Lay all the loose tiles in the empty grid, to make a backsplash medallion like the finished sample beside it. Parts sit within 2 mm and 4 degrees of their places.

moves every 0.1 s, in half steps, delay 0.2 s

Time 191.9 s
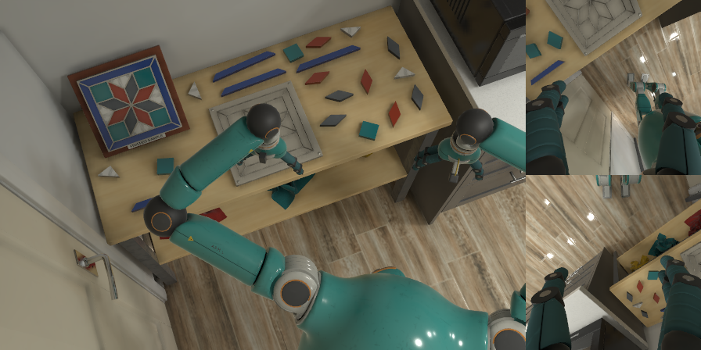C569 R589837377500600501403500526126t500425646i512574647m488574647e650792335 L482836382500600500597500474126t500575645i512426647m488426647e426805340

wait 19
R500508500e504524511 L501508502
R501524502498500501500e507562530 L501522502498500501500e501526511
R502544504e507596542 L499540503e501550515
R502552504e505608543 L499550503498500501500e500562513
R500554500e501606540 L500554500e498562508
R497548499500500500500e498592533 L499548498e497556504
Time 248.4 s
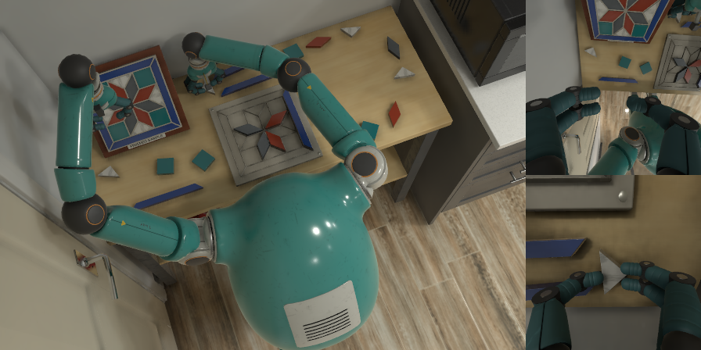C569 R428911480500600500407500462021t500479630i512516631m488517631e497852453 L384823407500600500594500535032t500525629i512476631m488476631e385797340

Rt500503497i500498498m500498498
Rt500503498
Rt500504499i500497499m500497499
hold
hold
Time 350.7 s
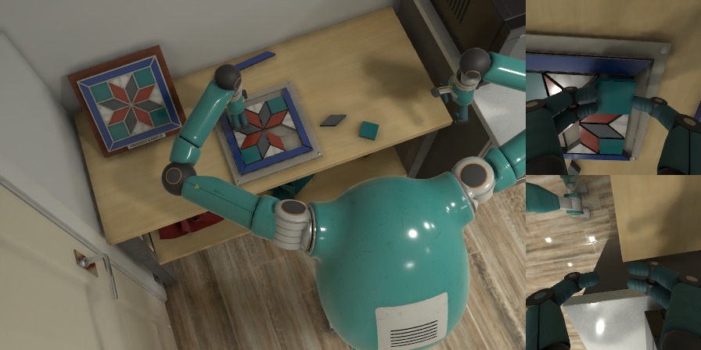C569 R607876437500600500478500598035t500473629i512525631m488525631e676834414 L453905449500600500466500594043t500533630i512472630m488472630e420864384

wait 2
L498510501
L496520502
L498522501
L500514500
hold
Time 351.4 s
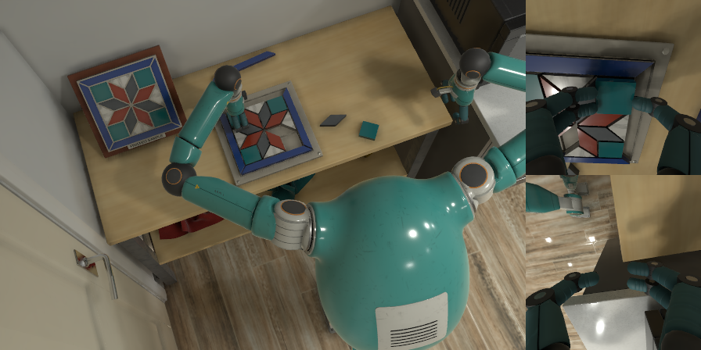C569 R607876437500600500478500598035t500473629i512525631m488525631e676834414 L453908449500600500466500594043t500533630i512472630m488472630e420865384

hold
Lt500498500i500503499m500503499
hold
hold
L500498500t500499499i500501499m500501499
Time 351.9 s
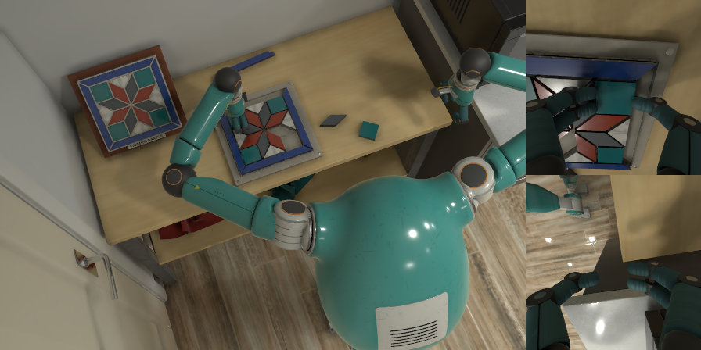C569 R607876437500600500478500598035t500473629i512525631m488525631e676834414 L453909449500600500466500594043t500533630i512473630m488473630e420865383

L500492500t500500499i500499500m500499500
L499474503t500501500i500498500m500498500
L499458507t500503504i500495500m500495500e502470508
L501454522t500508512i500486514m500486514e507458517
L499460539500498500500t500511514i500485516m500485516e515462533
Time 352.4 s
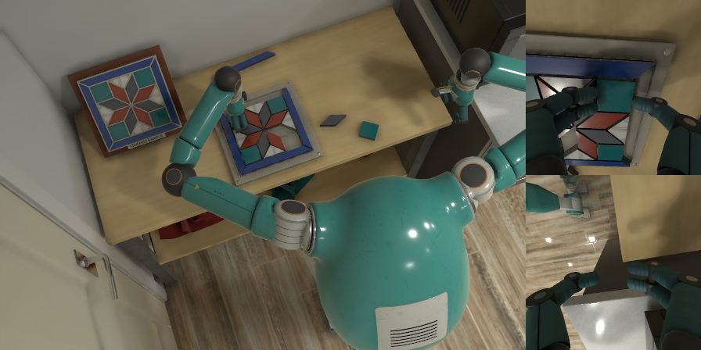C569 R607876437500600500478500598035t500473629i512525631m488525631e676834414 L453905449500600500466500594044t500533630i512472630m488472630e420862384

L499478564500494500500t500508510i500489513e528484551
L498494583500494500500e539500563
L498498597500494500500e549490569
L497502602500492500500t500502500e558486573
L497508599503492501500t500500499
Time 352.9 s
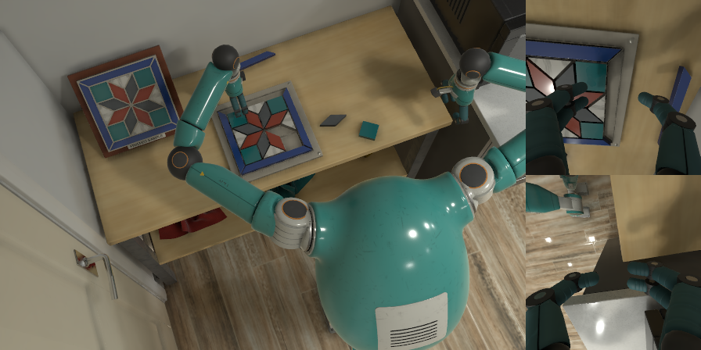C569 R607876437500600500478500598035t500473629i512525631m488525631e676833414 L452899465501600500463501593072t500545646i512456646m488456646e429857399

L497518591503494501500
L498528572501496502500
L498534551501496502500
L498528530
L499516514
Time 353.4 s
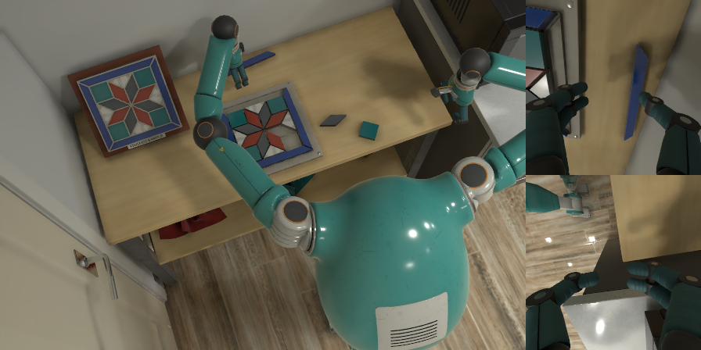C569 R607876437500600500478500598035t500473629i512525631m488525631e676834414 L451903487500600499457501590071t500545645i512456646m488456646e445857415

L498508505
hold
L500500500
hold
hold
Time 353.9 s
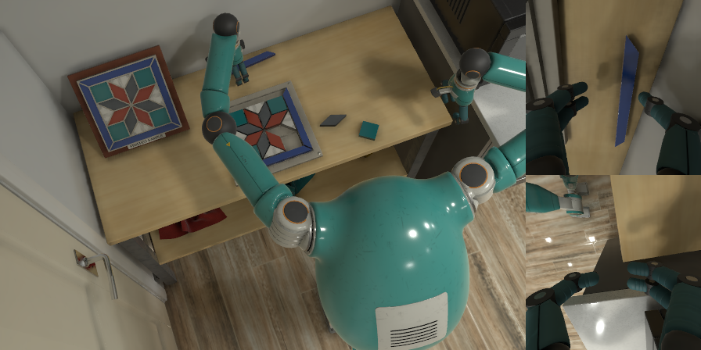C569 R607876437500600500478500598035t500473629i512525631m488525631e676834414 L451906490500600500457500590071t500545645i512456646m488456646e447858417

hold
L518508508
L535516515500502500500
L538520516
L527520512
L515514506
L506508499
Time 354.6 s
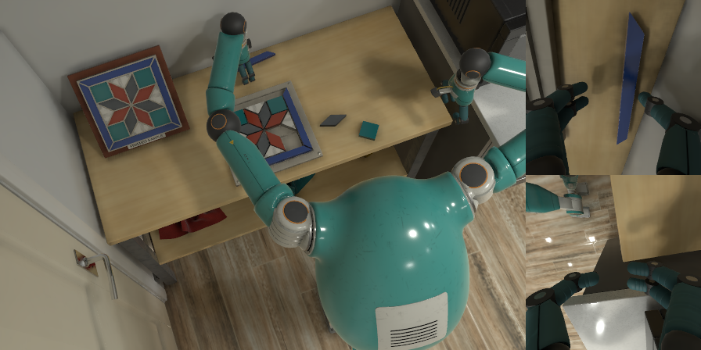C569 R607876437500600500478500598035t500473629i512525631m488525631e676834414 L457909493500600500457500590071t500545645i512456646m488456646e451859419

L504504491
L507502485
L508500477
L512500473
L511500474
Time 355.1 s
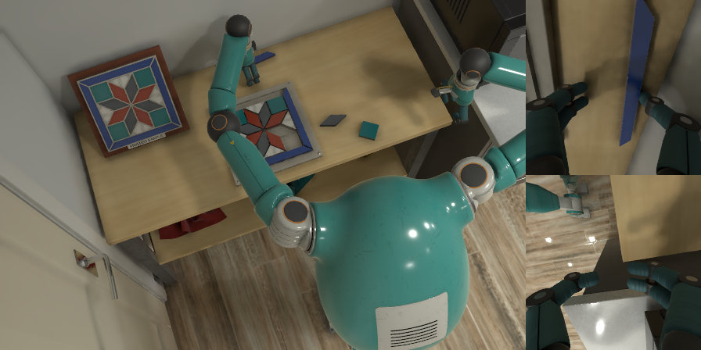C569 R607876437500600500478500598035t500473629i512525631m488525631e676834414 L460911491500600500457500590072t500545645i512456646m488456646e448861417

L509500479t500499500
L505500488
hold
L497500506
L494500515
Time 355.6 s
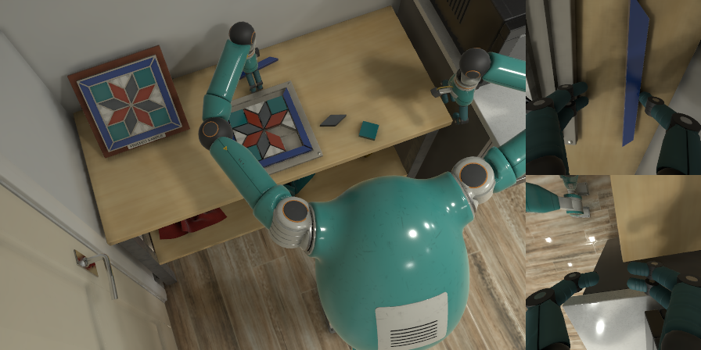C569 R607876437500600500478500598035t500473629i512525631m488525631e676834414 L462911486500600500457500590072t500545645i512457646m488456646e444861414

L495500512
hold
hold
hold
L496498500t500494494i500509489m500509489
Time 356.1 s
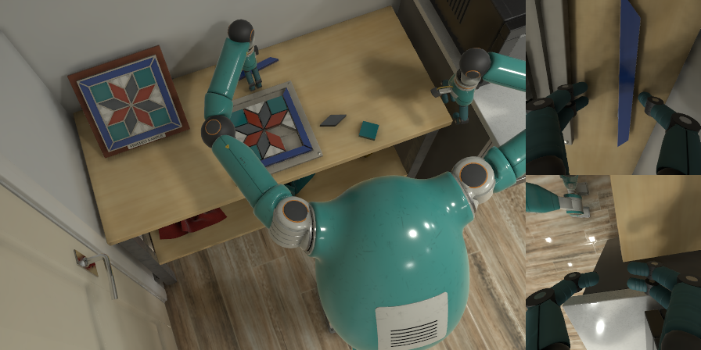C569 R607876437500600500478500598035t500473629i512525631m488525631e676834414 L461911488500600500457500590071t500545645i512457646m488456646e445861416

L489500501t500490489i500512485m500512485
L483500502t500489485i500511486m500511486
L477500504t500491490i500509493m500509493
L472500504t500494494i500503498m500505498
L471500502i500505499m500505499
L476500502t500497499i500504499m500504499
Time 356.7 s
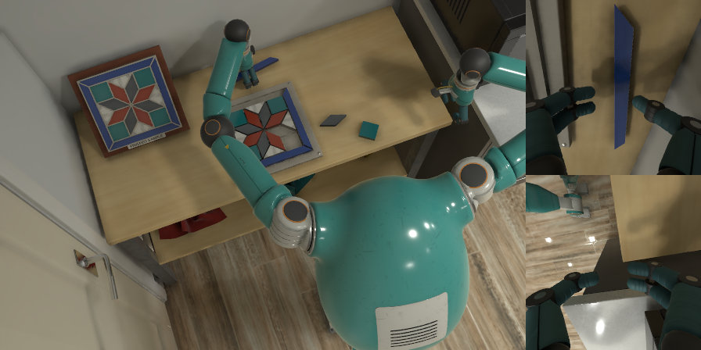C569 R607876437500600500478500598035t500473629i512525631m488525631e676834414 L457911489500600500457500590043t500531631i512471631m488471631e445861415

L482500501t500502503i500501500m500501499
L491502500t500499499i500504499m500504499
L496502500t500497500i500501500m500501500
Lt500497498
Lt500496499i500502500m500502500
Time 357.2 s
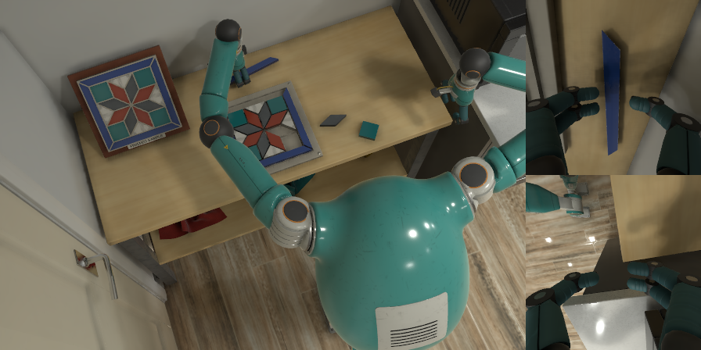C569 R607876437500600500478500598035t500473629i512525631m488525631e676834414 L452911489500600500457500590036t500529630i512475630m488476630e445860415

Lt500499500i500500501m500501500
Lt500498500i500502500m500502500
Lt500500501i500499501m500499501
hold
Li500499500
Lm500499500
L503500501t500495500i500505500m500505500
L518506508500494500500i500505500
L535510515500488500500t500495500i500505500m500505500
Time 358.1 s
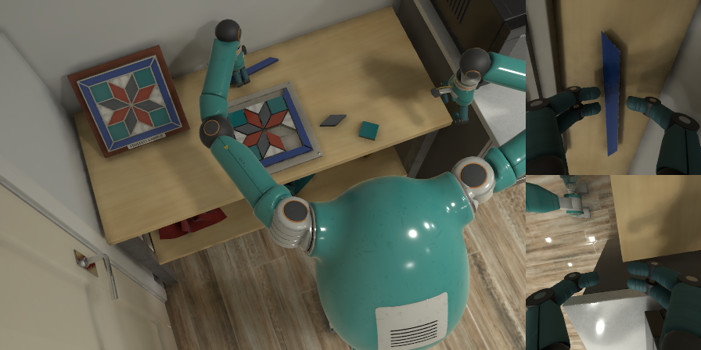C569 R607876437500600500478500598035t500473629i512525631m488525631e676834414 L452911489500600500457500590032t500525630i512476631m488476631e445860415

L535512515t500497500i500505500m500505500
L526508511t500498500i500505500m500505500
L514506504t500498500i500505500m500505500
Lt500497500i500505500m500505500
L502500499t500496500i500505500m500503500
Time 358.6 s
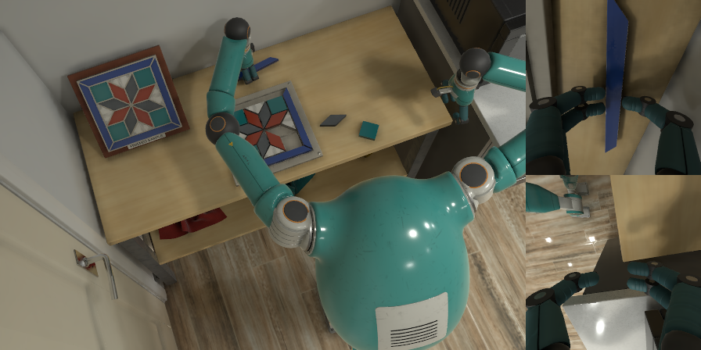C569 R607876437500600500478500598035t500473629i512525631m488525631e676834414 L459913492500600500453500588018t500519630i512484631m488484631e449862418

Lt500500499i500501499m500501499
L500502500t500498498i500502498m500502498
Lm500503498
Lt500497498i500503499m500503499
hold
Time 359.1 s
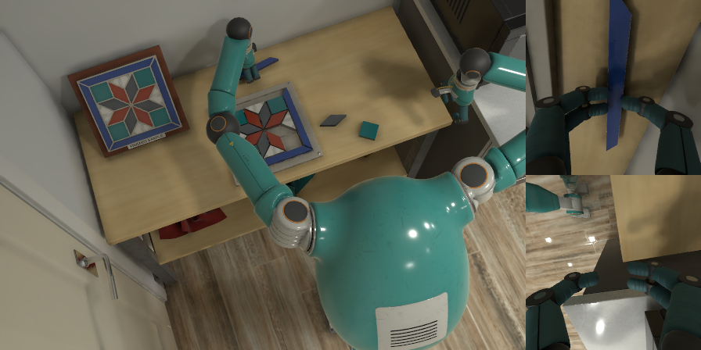C569 R607876437500600500478500598035t500473629i512525631m488525631e676834414 L459913492500600500453500588015t500518629i512486630m488487630e449862418

L500500500
L500494500
L500482500
L500464500500502500500
L501448497500506500500
L502446495500520500500
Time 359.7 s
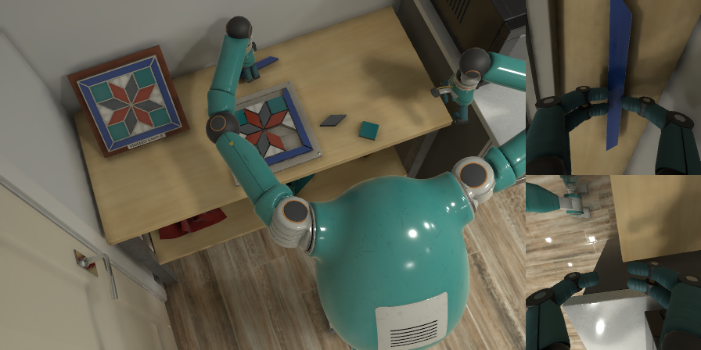C569 R607876437500600500478500598035t500473629i512525631m488525631e676834414 L459910492500600500453500588015t500518629i512487631m488487631e449860418

L500456488500538500500
L502470483500562500500
L504484477500580500500
L505494472500592500500
L504498470500598500500
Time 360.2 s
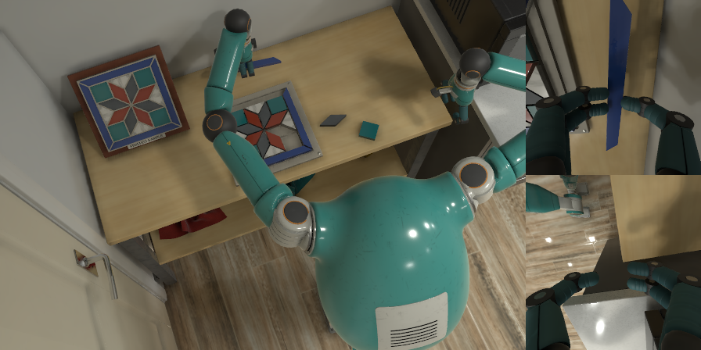C569 R607876437500600500478500598035t500473629i512525631m488525631e676834414 L460900488500600500495500600015t500518629i512487631m488487631e446855416

L504498470500602500500
L507500471500602500500
L507500471500602500500
L504500470500602500500
L504498470500602500500
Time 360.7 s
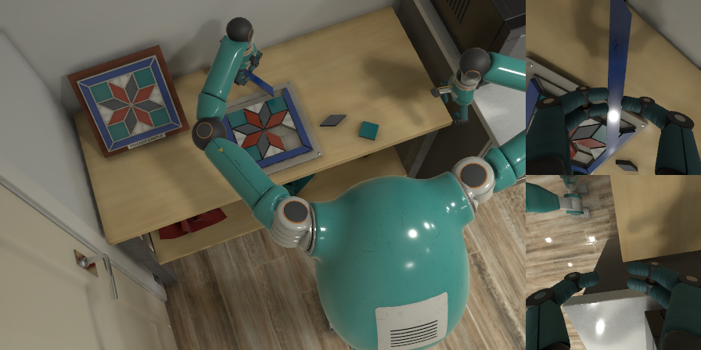C569 R607876437500600500478500598035t500473629i512525631m488525631e676834414 L462900480500600500577500564015t500518629i512487631m488487631e439856410

L504500470500602500500
L505500472500602500500
L505500472500602500500
L505498472500602500500
L505500472500600500500
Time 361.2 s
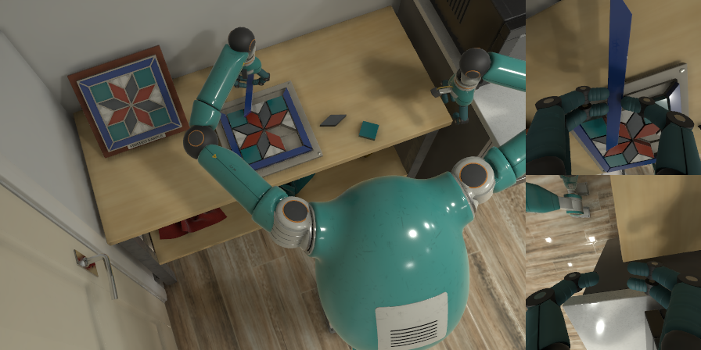C569 R607876437500600500478500598035t500473629i512525631m488525631e676834414 L463900473500600500597500475015t500518629i512487631m488487631e434856405

L504504473500596500500
L504510475500588500500
L503516480499570498500
L504520486499550498500
L502516492500528500500
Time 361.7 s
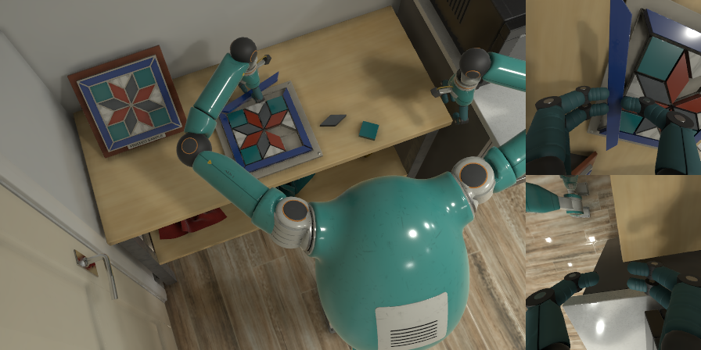C569 R607876437500600500478500598035t500473629i512525631m488525631e676834414 L464902466501600500548500412015t500518629i512487631m488487631e430857400

L500510496500514500500
hold
hold
hold
hold
